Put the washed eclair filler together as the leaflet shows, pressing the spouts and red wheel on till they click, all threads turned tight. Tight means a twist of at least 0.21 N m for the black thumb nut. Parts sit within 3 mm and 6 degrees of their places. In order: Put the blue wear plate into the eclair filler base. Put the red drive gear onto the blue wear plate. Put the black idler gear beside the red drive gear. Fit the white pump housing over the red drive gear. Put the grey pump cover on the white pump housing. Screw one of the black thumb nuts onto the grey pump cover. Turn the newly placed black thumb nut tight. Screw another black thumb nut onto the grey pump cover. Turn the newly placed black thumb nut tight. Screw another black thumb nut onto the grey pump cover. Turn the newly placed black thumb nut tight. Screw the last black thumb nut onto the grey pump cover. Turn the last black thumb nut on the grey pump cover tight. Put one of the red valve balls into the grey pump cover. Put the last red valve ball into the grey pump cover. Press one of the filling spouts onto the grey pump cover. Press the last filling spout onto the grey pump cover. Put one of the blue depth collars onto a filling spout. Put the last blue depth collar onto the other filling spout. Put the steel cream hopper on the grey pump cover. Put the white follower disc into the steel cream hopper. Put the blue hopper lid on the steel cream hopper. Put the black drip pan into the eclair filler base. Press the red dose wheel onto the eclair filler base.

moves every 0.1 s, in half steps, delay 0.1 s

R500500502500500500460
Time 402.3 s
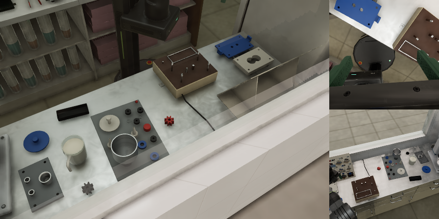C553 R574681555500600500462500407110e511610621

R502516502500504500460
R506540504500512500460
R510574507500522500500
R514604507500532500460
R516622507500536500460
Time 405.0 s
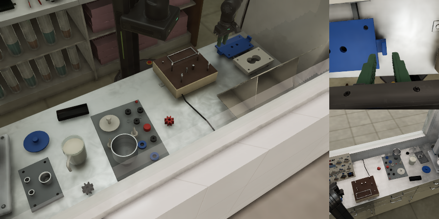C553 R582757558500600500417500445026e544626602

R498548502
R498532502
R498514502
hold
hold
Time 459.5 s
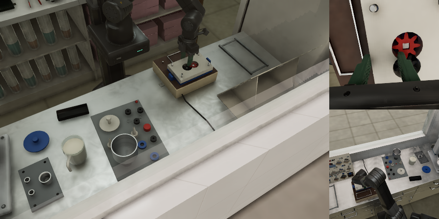C553 R533749516500600500552500415044e488619556

hold
hold
R498498500500500500512
hold
hold
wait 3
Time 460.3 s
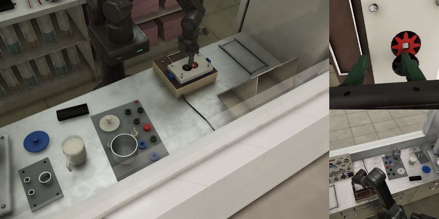C553 R533749516499600500552501415056e488619556

R498492502
R498472502
R492450493500502498500
R474438472500510498500
R454440446500520500500
R435450423500528500500
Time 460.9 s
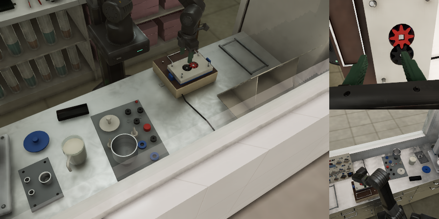C553 R530740514500600500549500413056e481616558

R424460410500532500500
R419470404500536502500
R417478402498536502500
R417486402498536502500
R417494402500536500500
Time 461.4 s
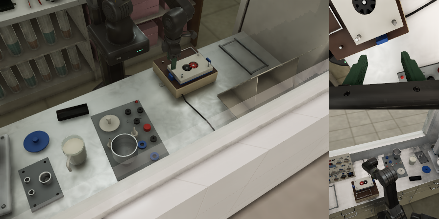C553 R513730492500600500524500403056e471614552

R417502400500536500500
R417510402498536502500
R421522404498536502500
R432536417498532502500
R452548442498522502500
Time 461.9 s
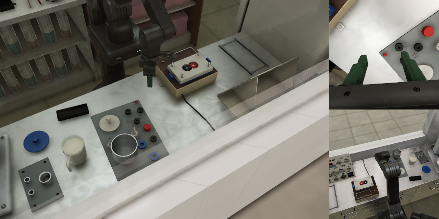C553 R489731463500600500487500401056e468619536

R474546470498510500500
R489526489500504500500
hold
hold
hold
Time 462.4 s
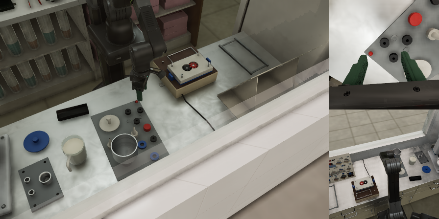C553 R482740454500600500476500403056e468624526

R500500502
hold
R502502504
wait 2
R500498502
hold
B500498500
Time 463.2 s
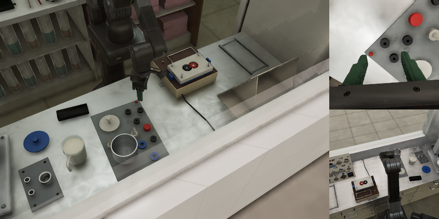C553 R482740454500600500476500403056e468624526

B500490500
B500477500
B500463499
B500452499
B500444499
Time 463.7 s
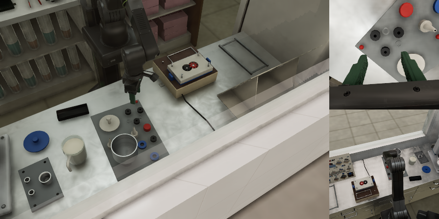C553 R472740448500600500476500403056e460624521

B500440499
B500441499
B500446499
B499454499
B499465499
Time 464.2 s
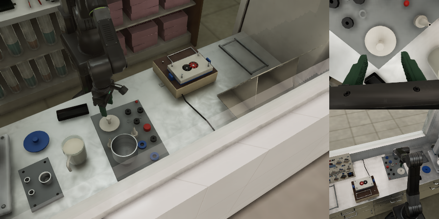C553 R445740432500600500476500403056e434624505

B500479500
hold
hold
hold
hold
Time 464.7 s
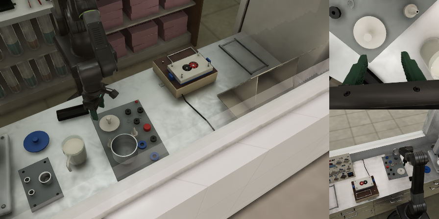C553 R439740428500600500476500403056e425624500

hold
hold
hold
R483496483500508500466
R465494459500516500500
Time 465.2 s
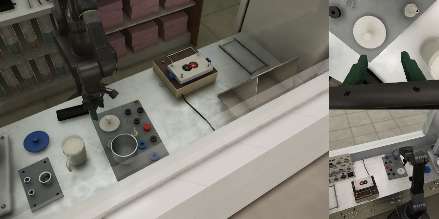C553 R438740428500600500475500403056e425624500

R443494432500524500500
R428494413500532500500
R419496402500536500500
R417498398498536500500
R415500398498536500500
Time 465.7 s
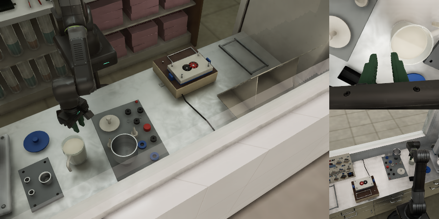C553 R420739406500600501450501413022e419631487

R417504400498538502500
R417512400500538502500
R419520402500536500500
R423534406498534500500
R430546415498532500500
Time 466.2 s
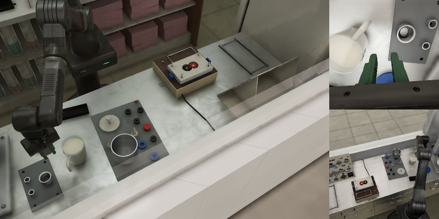C553 R398743378500600501423501436022e409650466

R452554440498522502500
R474554468498512502500
R493532489
R498508500498502500500
hold
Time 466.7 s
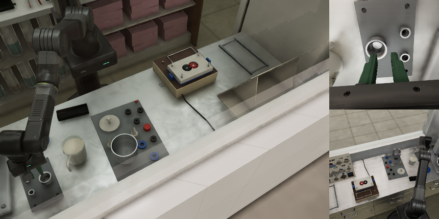C553 R388754366500600500415500448022e403670454

hold
R502500502
hold
R504498502
hold
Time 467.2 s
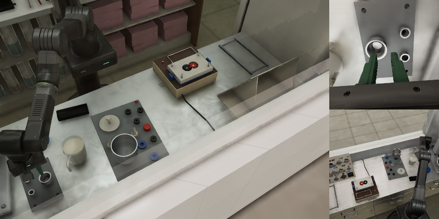C553 R388754366500600500415500448022e403670454

hold
hold
R496514504
R492534505
R494552506
R500556502
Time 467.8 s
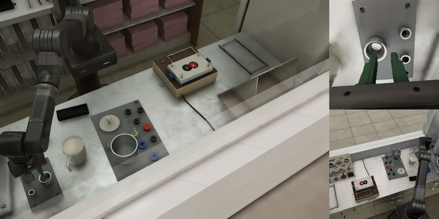C553 R388758366500600500415500448022e403671453

R502546502
R500530502
R500514504
hold
hold
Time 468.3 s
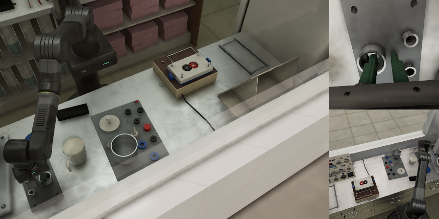C553 R387769366500600500415500448022e403676451

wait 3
R500496502
hold
R500496502
hold
hold
R502498504500500500478
hold
hold
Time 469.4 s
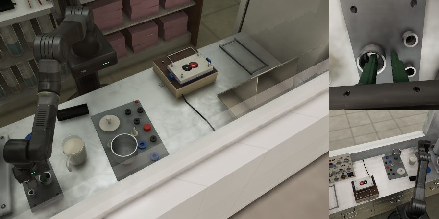C553 R387769366500600500415500448022e403676451

hold
hold
hold
R500494502
R500476502
R500452504
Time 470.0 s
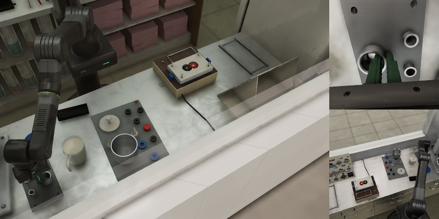C553 R387769366500600500415500448007e403676451

R504418506
R511394511500502502500
R523386520500506502500
R532392530498508500500
R541400541498512500500
